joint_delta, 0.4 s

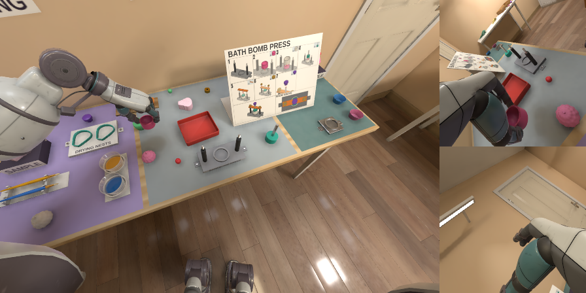R joints 40 51 45 133 73 -62 91, 528 -435 654, 63 78 4, 76 -62 20, 119, tips 21 -14 152, 30 130 154, 6 130 155. L joints 41 63 -15 122 87 -74 -48, 568 305 127, 18 6 -98, -17 98 3, 27, tips 21 -25 153, 22 -89 155, 9 -55 79. Torso joints 467. Base. Head 4 59. Camera 191 5 591, 52 4 -85, 8 -100 0

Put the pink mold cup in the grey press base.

R500499501500501500499500 L603401396517489428474485t501486498i502514498m500500500 B500500500
